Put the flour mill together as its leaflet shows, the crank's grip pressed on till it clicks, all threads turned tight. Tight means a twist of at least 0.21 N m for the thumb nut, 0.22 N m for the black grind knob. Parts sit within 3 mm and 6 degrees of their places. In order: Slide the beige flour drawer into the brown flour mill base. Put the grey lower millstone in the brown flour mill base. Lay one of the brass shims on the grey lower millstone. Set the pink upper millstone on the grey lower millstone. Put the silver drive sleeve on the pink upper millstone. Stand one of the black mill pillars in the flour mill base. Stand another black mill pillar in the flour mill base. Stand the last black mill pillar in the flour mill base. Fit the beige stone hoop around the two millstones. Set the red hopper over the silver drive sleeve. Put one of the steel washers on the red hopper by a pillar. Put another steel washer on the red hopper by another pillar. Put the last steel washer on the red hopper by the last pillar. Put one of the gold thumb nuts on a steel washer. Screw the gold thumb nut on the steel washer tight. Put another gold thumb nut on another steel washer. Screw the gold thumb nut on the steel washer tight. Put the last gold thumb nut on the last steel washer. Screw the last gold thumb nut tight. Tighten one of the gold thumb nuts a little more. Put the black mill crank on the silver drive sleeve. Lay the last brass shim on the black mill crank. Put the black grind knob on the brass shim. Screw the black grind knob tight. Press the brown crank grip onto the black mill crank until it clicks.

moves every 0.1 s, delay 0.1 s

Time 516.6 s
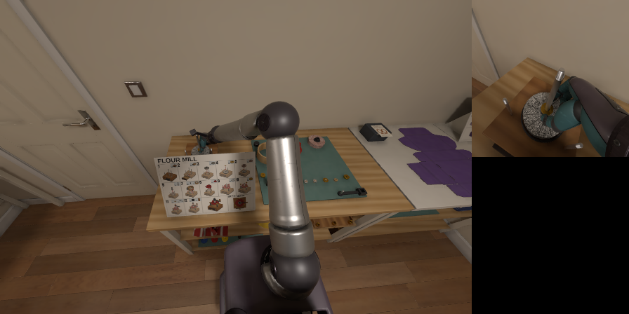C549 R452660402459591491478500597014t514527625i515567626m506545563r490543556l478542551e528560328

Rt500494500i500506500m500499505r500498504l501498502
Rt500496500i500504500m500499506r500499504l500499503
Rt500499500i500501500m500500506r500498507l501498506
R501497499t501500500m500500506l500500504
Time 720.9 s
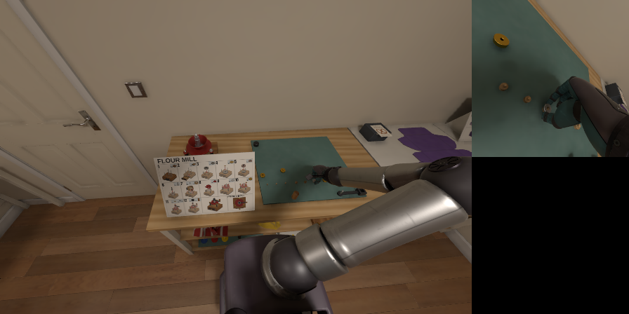C549 R608682364514599500504500600007t515532625i515563626m506543574r490540566l479539560e600560284

R500497499t501510497i501491498
R500493499m500500497r500500497l501501497
R500490499m500500497r500500497
R499488500m500500497l500500498
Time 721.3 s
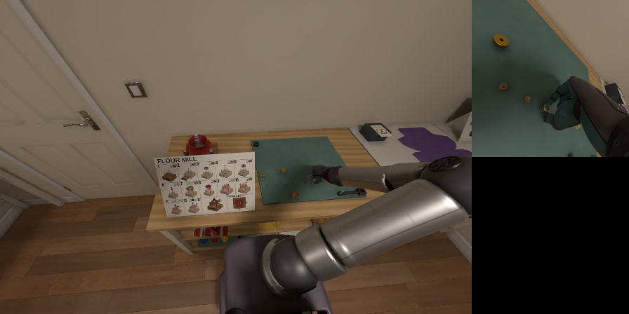C549 R608681364514599500504500600006t515532624i515562626m506544570r491540563l479540556e599559284

R499489500m500500497r500500497l500500498
hold
Rm500500497r499501498l500501498
hold
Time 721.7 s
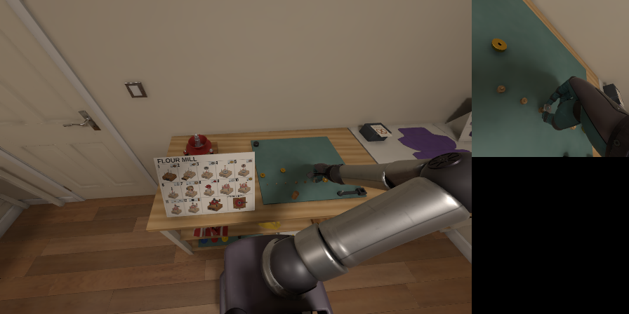C549 R608678364514599500504500600006t515532624i515562626m506544567r491540560l479540554e597556284

hold
R498485499t502509498m500501499r500501498l500501499
R495470500500499500500
R485456501500497500500
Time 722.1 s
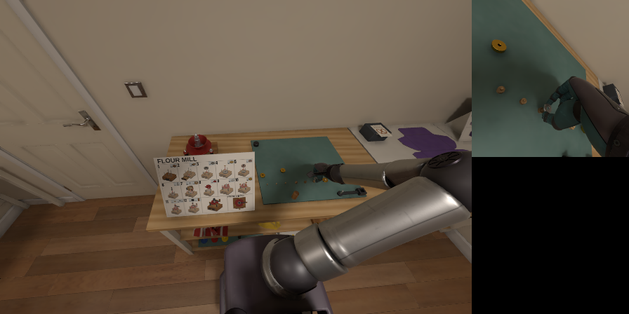C549 R608676364514599500504500600006t515532625i515562626m506544565r490541558l478541552e596556284

R474451503500494500500
R460455504500491500500
R449461506500489500500
R440468508500487500500
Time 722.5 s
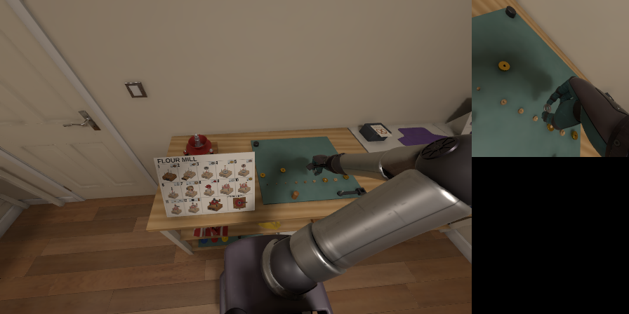C549 R600662366514599501497499600006t515532625i515562626m506545565r490542557l478541552e583545282

R436472509500487500500
R434475509500486500500
R434476508500486500500
R434477508500486500500e462486499
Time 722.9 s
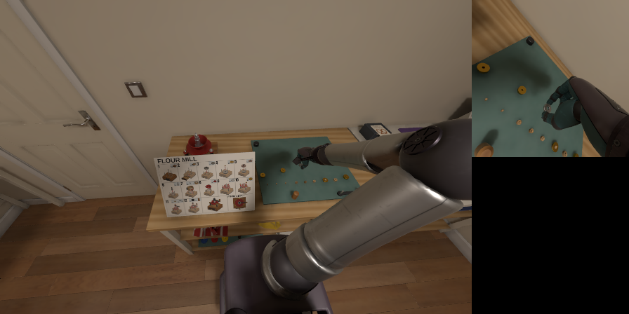C549 R579653369514599503482500598006t515532625i515562626m506545565r490542557l478541552e571538281

R433477508500486500500e463488499
R433477509500485500500
R434476509499485501500
R435476509499485501500
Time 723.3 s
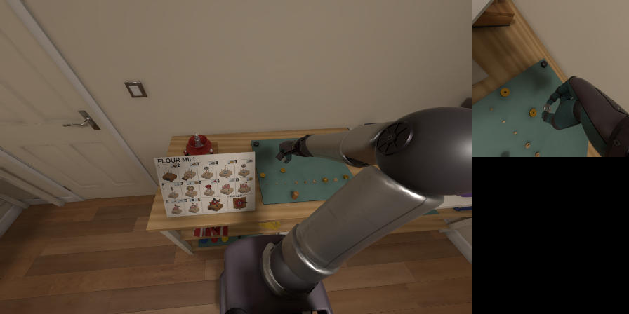C549 R558645372514599505466500594006t515532625i515562626m506545565r490542557l478541552e559534280

R435476509500486501500
R434476509500486500500
R434476509500486500500
R434476509500486500500
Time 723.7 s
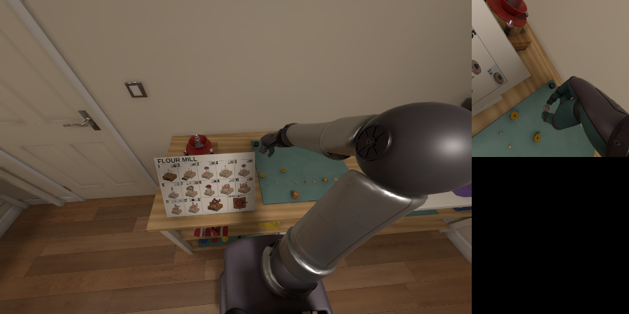C549 R534637375513599507450501587006t515532625i515562626m506545565r490542557l478541552e549532280

R434476509500486501500
R435477508500486501500
R434477508500486501500
R434480509500485500500
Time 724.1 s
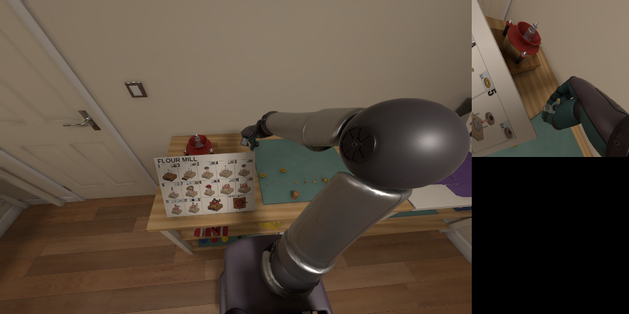C549 R515630378511599508439501579006t515532625i515562626m506545565r490542557l478541552e546532281

R433483509500485500500
R432488509500485500500
R431493509500485501500
R431498509500485501500
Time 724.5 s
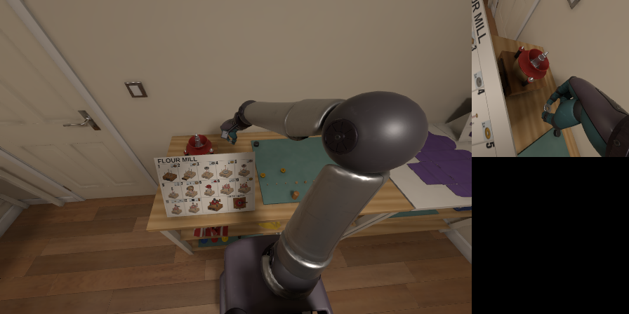C549 R493625381510599510426501568006t515532625i515562626m506545565r490542557l478541552e543533287

R431503509500485501500
R432508509501485501500
R433512509501485501500
R434516509501486501500
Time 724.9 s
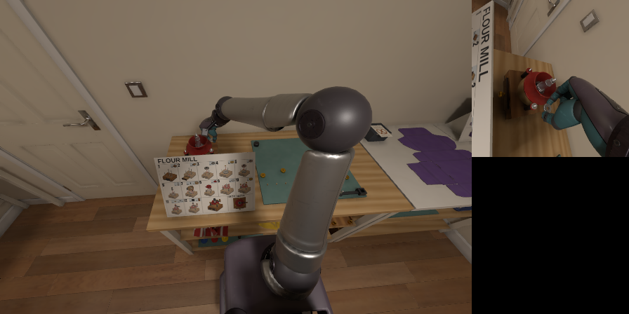C549 R470626385508599511416501554006t515532625i515562626m506545565r490542557l478541552e538537299

R435519509500486500500
R435521508500486500500
R438523508500486500500
R447529507500488501500
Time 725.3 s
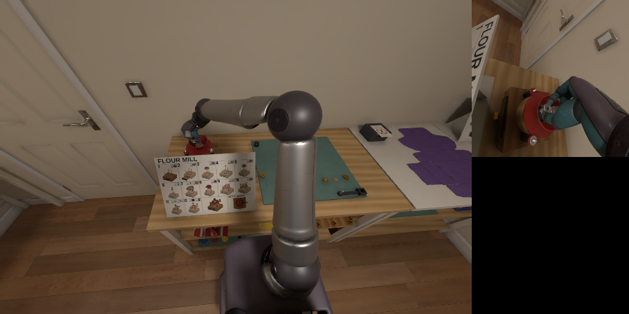C549 R446634388506599512407501538006t515532625i515562626m506545565r490542557l478541552e527548316

R459535505501491501500
R474535503501494501500
R487530501
R495519500
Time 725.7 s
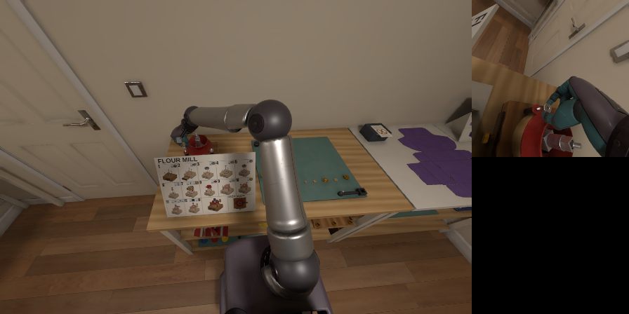C550 R429643390505599513405501530006t515532625i515562626m506545565r490542557l478541552e516555324

Rt500508498r500501500
R501503499
hold
hold
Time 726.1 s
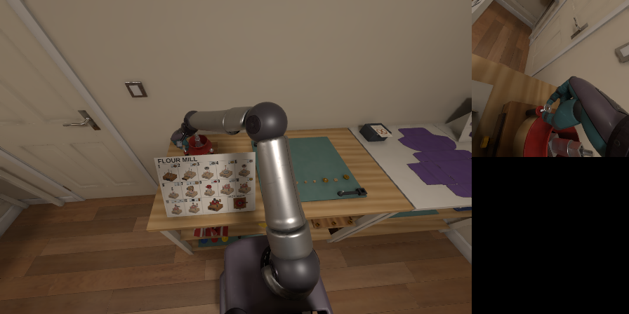C550 R428646390504599513404500529006t515532625i515562626m506545565r490542557l478541552e514557326

hold
hold
hold
R503498498
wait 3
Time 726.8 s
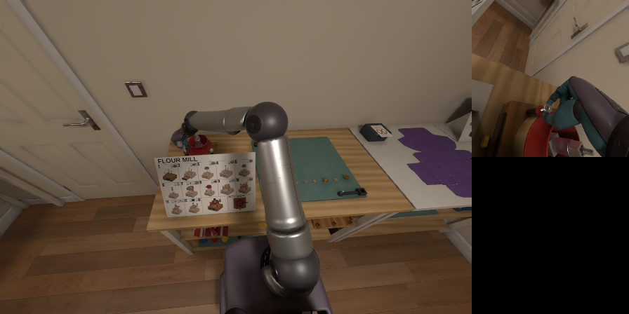C550 R429646390504599513404500529006t515532625i515562626m506545565r490542557l478541552e515557326

hold
R501500499
R501503500
R501505501499500501500
R501506501
R501506500
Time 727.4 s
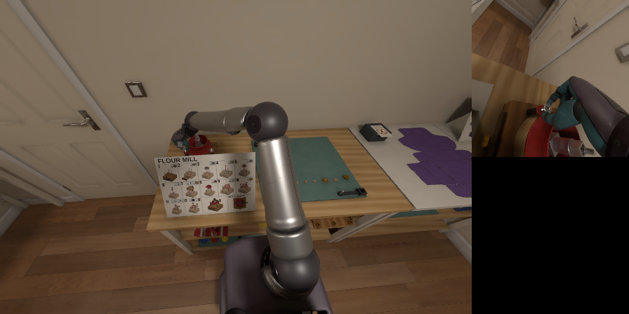C550 R429647390504599513404500529006t515532625i515562626m506545565r490542557l478541552e515558326

R501506499
R501507498
R501507499
R501506499
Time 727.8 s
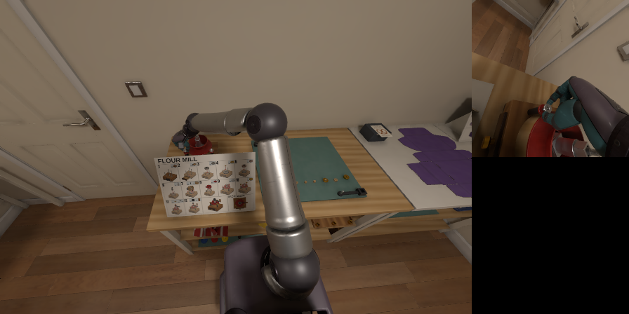C550 R429650390504599512404500529006t515532625i515562626m506545565r490542557l478541552e515559328

hold
Rt502508498
R501499499
hold
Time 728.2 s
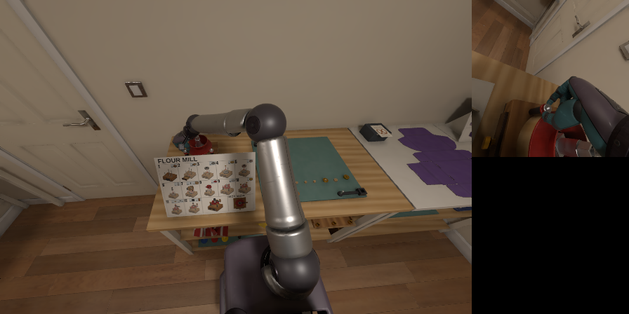C549 R435652390504599512405500530006t514532625i515562626m506545565r490542557l478541552e520561327

hold
hold
hold
hold
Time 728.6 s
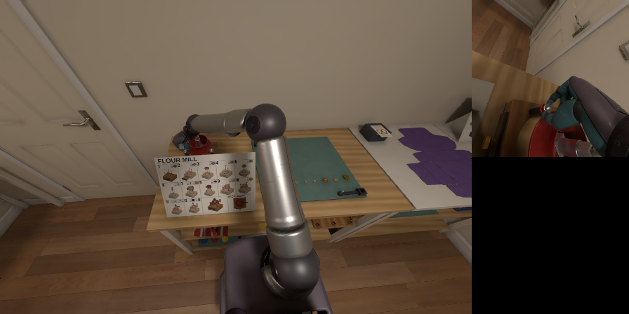C549 R435652390504599512404500530006t515532625i515562626m506545565r490542557l478541552e520561327

Rt501506498i501494498
Rt500502500i500498500
Rt500499500i500501500
Rt500497500i500503500
R501499499t500494500i500505500
Rt500492499i500506499m500499505r500500503l501498502
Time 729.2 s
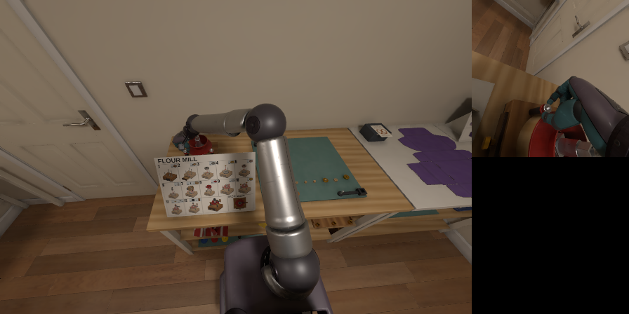C550 R429651390504599512404500529009t515531625i515564626m506545565r490542557l478541552e515560328

Ri500504499m500500504r500500504l501498503
Rt500494500i500501500m500501504r500500504l500498506
R501496499t500499500i500499500m500501503r500500503
R501483498t500501500m500500502r500498504
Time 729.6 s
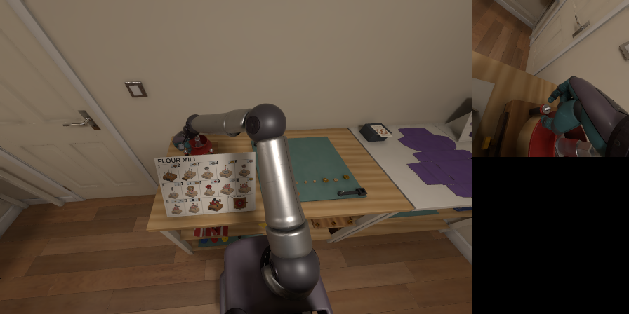C550 R429651390504599512404500529019t515523624i515569625m506544569r490542561l479539555e514560328

R503468498t500497500i500505500m500500502r500498504l500500502
R511454498500503500500i500505500m500500502
R521450498500506500500
R538458496499511501500m500500502
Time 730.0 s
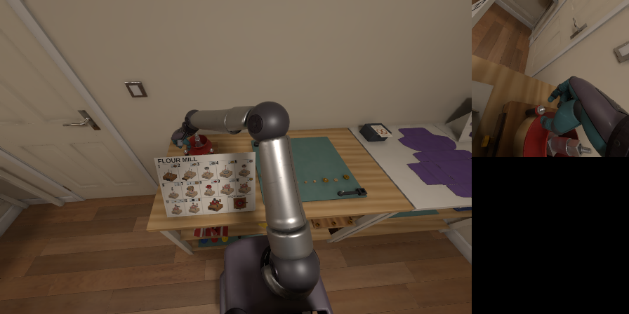C550 R429643390504599512405500530022t515521624i515572626m507545571r490540565l478539559e516556325

R553471495499516501500m500499502
R565486495499519501500
R570495495499521501500
R572501495498522501500
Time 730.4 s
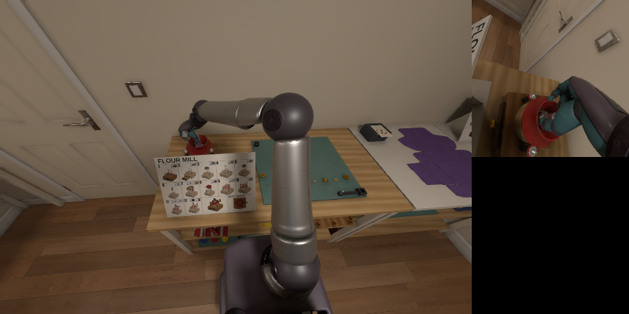C550 R443632389504599511410499544024t515520624i515574625m507544574r490540566l478539559e523546315

R573503494498522502500
R573503494498522501500
R573503494499522501500
R573503494499522501500
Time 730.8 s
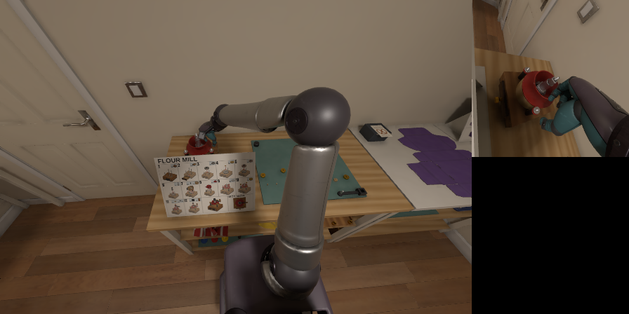C549 R473634388505600508424499565024t515520624i515574625m507544574r490540566l478539559e537540304

R573504494499522501500
R573506494498522502500
R572508495498522501500
R572512495499522501500
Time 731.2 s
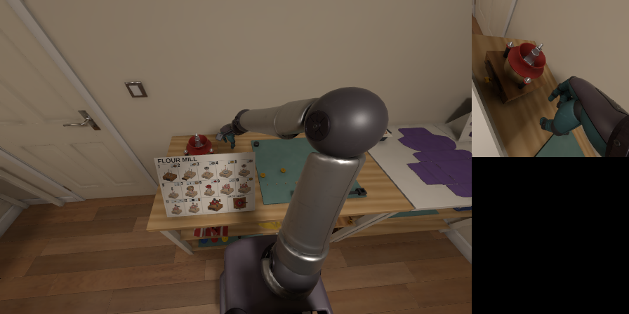C549 R496636386505600505442498582024t515520624i515574625m507544574r490540566l478539559e541535295

R571515495499522501500
R570520494499521501500
R568523494499520502500
R566528494499520502500
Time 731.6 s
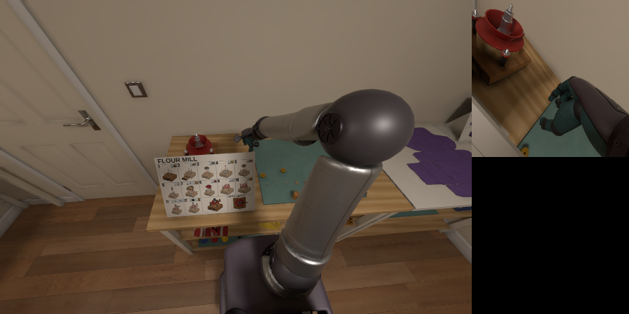C549 R519640385504600503464499593024t515520624i515574625m507544574r490540566l478539559e544534291

R565532494500520501500
R563536495500519501500
R560540495500518501500
R558543495500517501500
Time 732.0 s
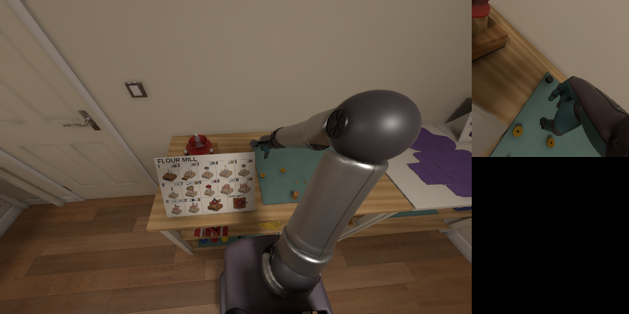C549 R539650383502600501485499599024t515520624i515574625m507544574r490540566l478539559e549536294

R555545495500517501500
R552546495500516501500
R547543495500515501500
R539536495500512501500
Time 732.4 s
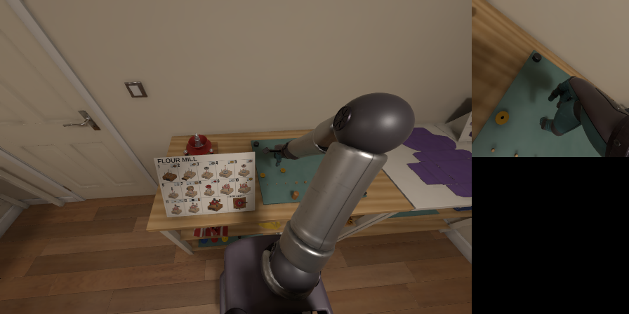C549 R557665382501600501505499600024t515520624i515574625m507544574r490540566l478539559e558542303

R529526496500509500500
R517515498500505500500
hold
hold
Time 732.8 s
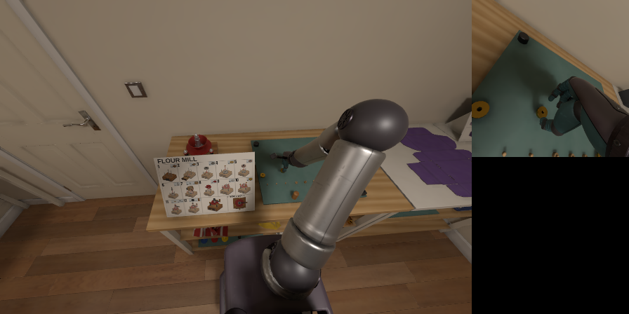C549 R568675381500600500516500599024t515520624i515574625m507544574r490540566l478539559e565547308

hold
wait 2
R500501499
R500508498
R500515497
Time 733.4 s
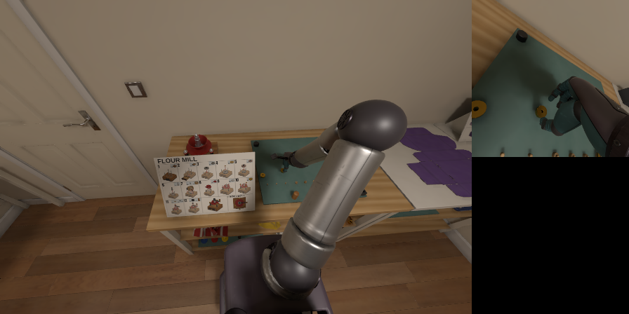C549 R569676381500600500517500599024t515520624i515574625m507544574r490540566l478539559e565548309

R500519497
R500518498
R500512499
hold
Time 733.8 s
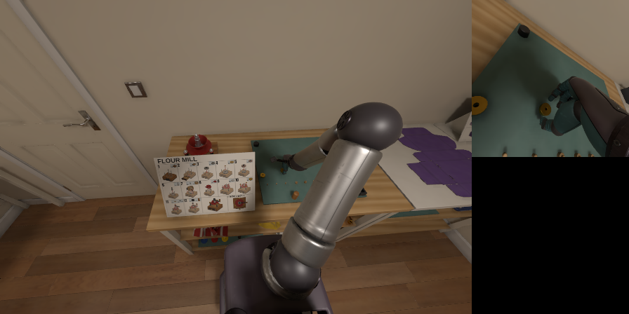C549 R569681381500600500517500599024t515520624i515574625m507544574r490540566l478539559e567551312

hold
Rt501505500i500495500
hold
Rt500505500i500495500
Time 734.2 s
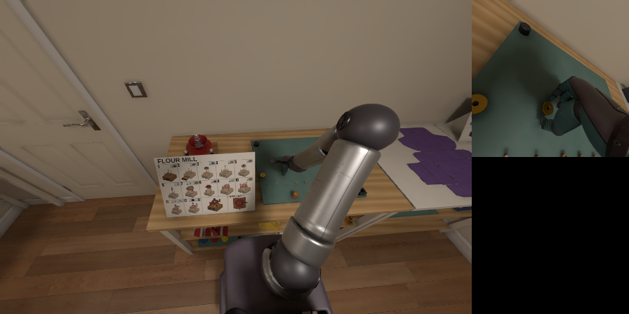C549 R569682381500600500517500599021t515522624i515572626m507544574r490540566l478539559e568552313

Rt500504500i500495500
Ri500495500
Rt500503500i500495500
Rt500499500i500498500
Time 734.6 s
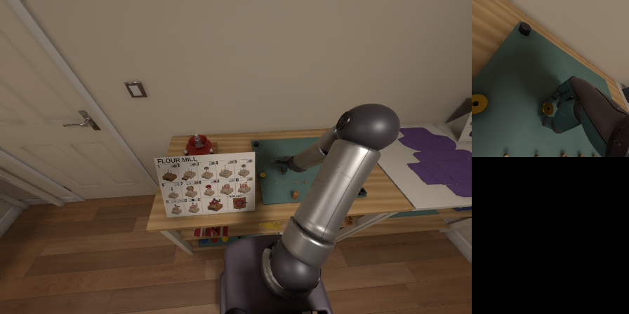C549 R569682381500600500517500599014t515526624i515567626m507544574r490540566l478539559e568552313

Rt500504499i500495498
Rt500509498i501491497m500500497r500500497l501501498
Rt501512497i502489497
Rm500500497r500500497l501501497
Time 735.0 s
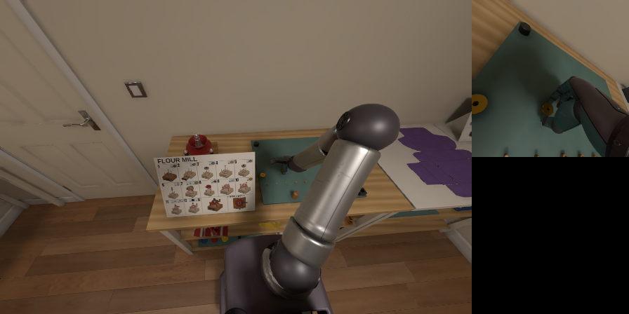C549 R569682381500600500517500599013t515526624i515564625m507544573r490540565l478539559e568552313

R500496499t501512497m500500497r500500497
R500492499i501490497m500500497r500500497l500500498
R500489499t501510498m500500497r500500497l500500498
R500488499m500500497r500500497l500500498
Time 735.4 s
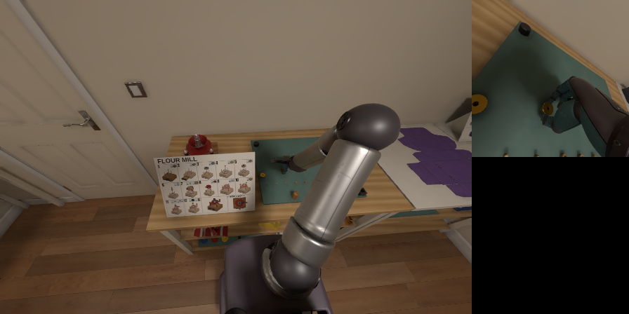C549 R569682381500600500517500599012t515527624i516565625m507544569r490540561l479540556e568552312

hold
Rm500500497r500501497l500501498
R500498499
Rt500511497m500500497l500501498
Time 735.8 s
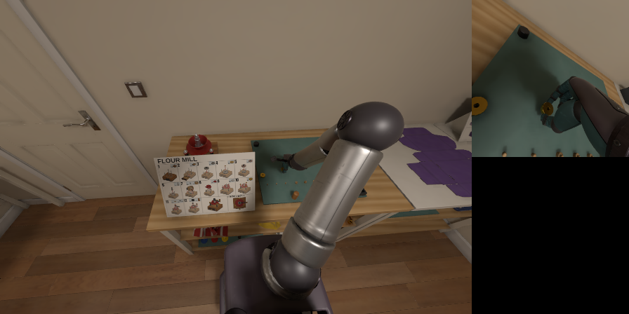C549 R569679381500600500517500599012t516527624i516564625m507544565r490541558l478541553e567550311

hold
Rm500501498r499501499l500501499
R494496504499500500500
R483491513496501501500
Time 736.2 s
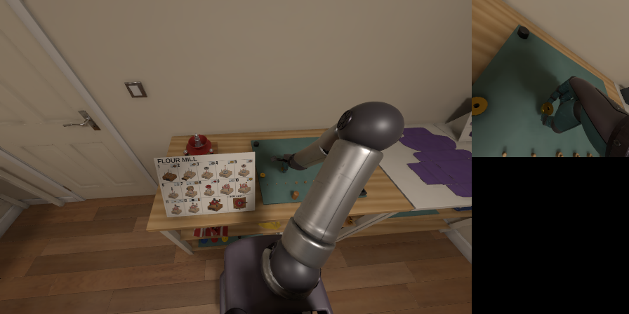C549 R569679381500600500517500599012t515527624i516565625m507544563r490541557l478541551e567550311

R472487522492501501500
R464484529488501502500
R460482532485502503500
R454479533485502503500e429506517
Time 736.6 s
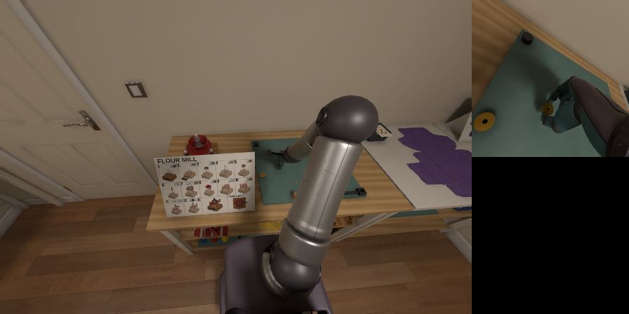C549 R562676386499600493517507598012t515527624i516565625m507545563r490542556l478542551e553548315

R448476533487502502500
R442474529491502501500
R439474523496503500500
R436474514
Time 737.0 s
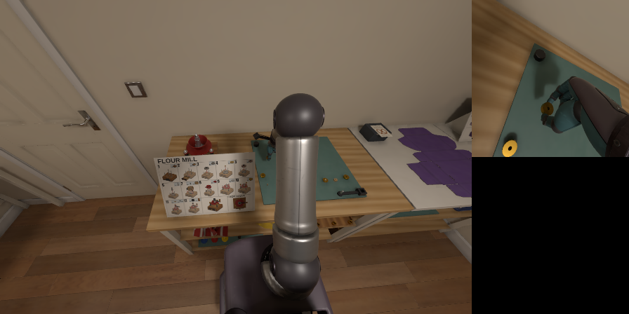C549 R544668397495597477520523595012t515527624i516565625m507545563r490542556l478542551e528551319

R434474506500502500500
R433473499500502500500
R433474495500503500500
R433474493
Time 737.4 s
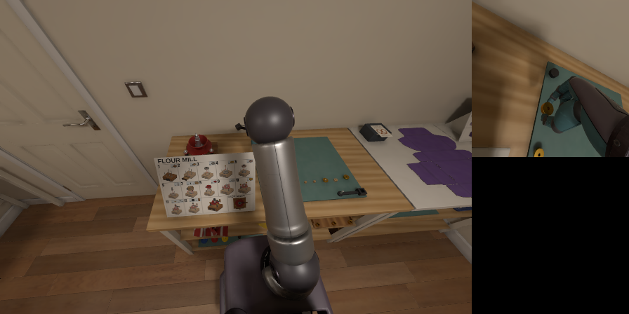C549 R522660400495597477522524595012t515527624i516565625m507545563r490542556l478542551e514550313

R434474492500503501500
R434474491501502501500
R434474491502502500500
R434474489508502498500
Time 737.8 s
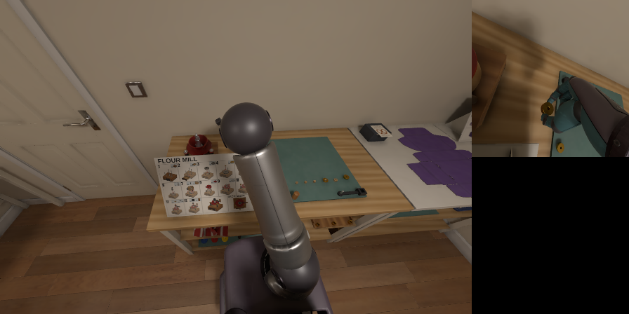C549 R503653398494597477525523594012t515527624i516565625m507545563r490542556l478542551e506549307

R435474489514503496500
R436476488517503495500
R440479489517502495500
R453491492513502497500
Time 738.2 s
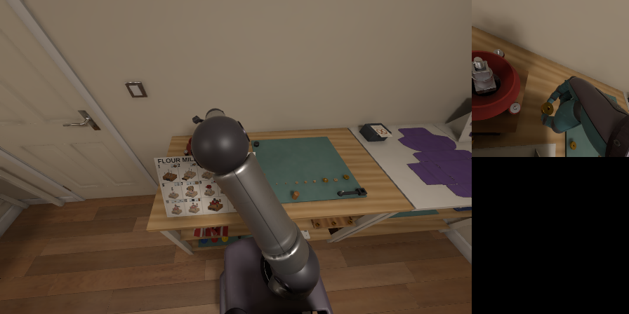C549 R482645395497599489528511595012t515528624i516565625m507545563r490542556l478542551e494549296

R469504495
R485509497
R495507498501500500500
hold
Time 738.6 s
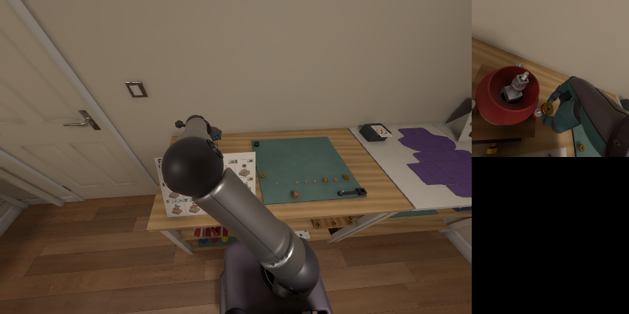C550 R463643394500600500529500596012t515527624i516565625m507545563r490542556l478542551e479552290

hold
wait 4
R502499500
hold
hold
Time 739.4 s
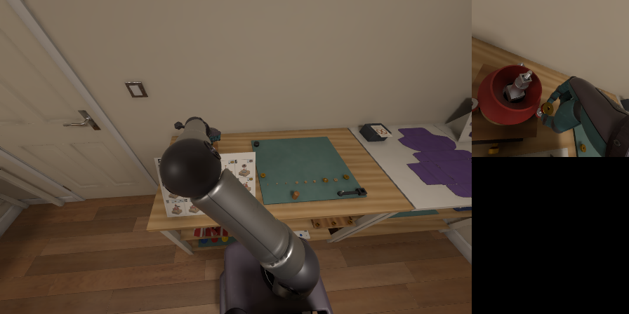C550 R463644394500600501529500596012t515527624i516565625m507545563r490542556l478542551e478553289

hold
hold
R502501498
R502504498
R502506498
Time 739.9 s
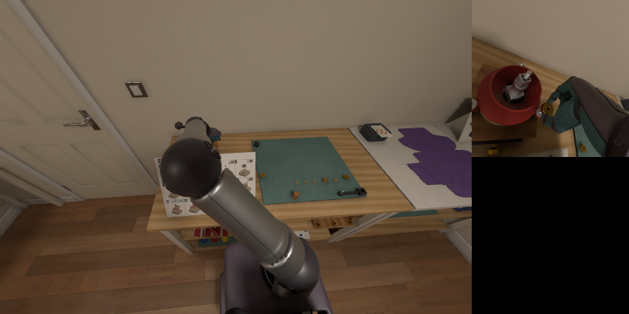C550 R463644394499600501529500596012t515527624i516565625m507545563r490542556l478542551e478553290

R501506498
R502506498
R501506498
R501507499
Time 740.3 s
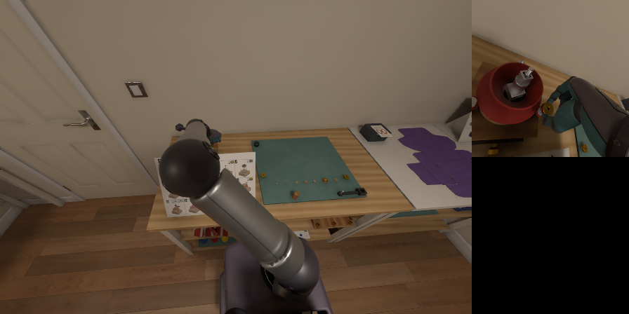C550 R463647394500600501529500596012t515527624i516565625m507545563r490542556l478542551e477553290

R501507499
hold
hold
hold
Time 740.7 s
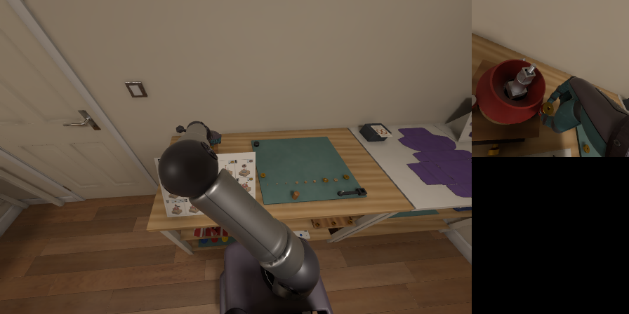C550 R463648394499600501529500596012t515528624i516565625m507545563r490542556l478542551e477554290

R501500499t501513497i502488497
Rt501503499i501497499m500500501r500500501l500500501
Rt500495500i500505500m500500502r500499502l500499502
Rt497495500i502504500m500500503r500499503
Rt491498500i508502500m500500503l501499502
Rt486503500i513497500r500500502
Rt485507500i514493500m500500502r500500502l501500502
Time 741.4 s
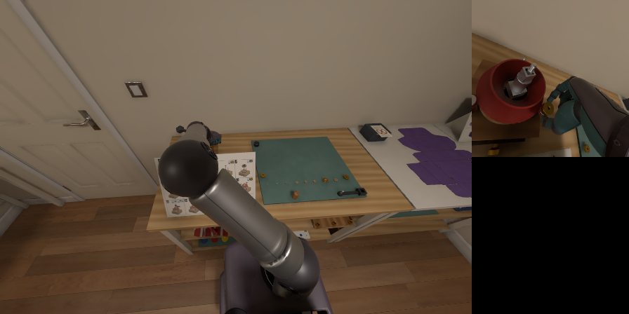C550 R463649394500600501529500596018t510524624i521569625m507545566r490541559l478541554e477554291

Rt491509500i509492500
Rt500510500i501490499m500500502
Rt507512499i494488497r500500501
Rt510512498i492487496
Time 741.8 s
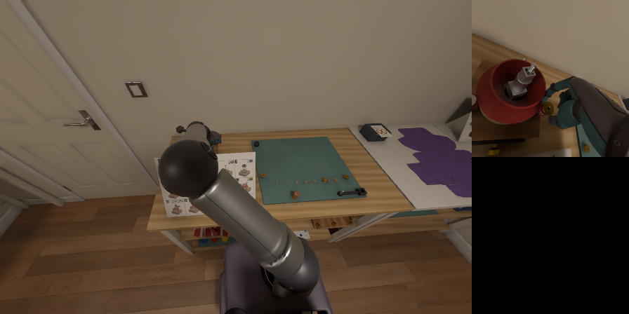C550 R463649394500600501529500596005t499532624i532560625m507545567r490541561l478541555e477554291

Rt511507499i494491497l500500501
Ri495492497
Rt512507499i494492497r500500501
Rt512507498i493492496
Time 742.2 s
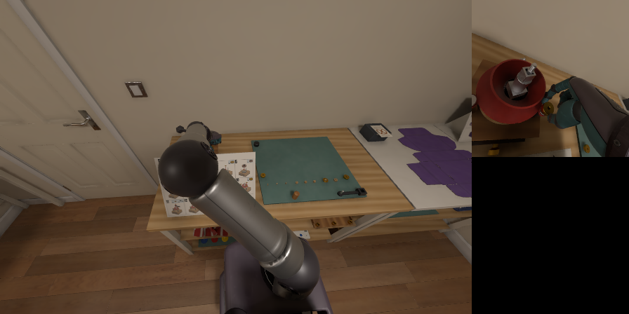C550 R463649394500600501529500596003t502533624i529559625m507545568r490541562l478541556e477554291

Rt512508497i492492496m500500501
Rt513510497i493491496
Rt512511496i493489496
Rt511512496
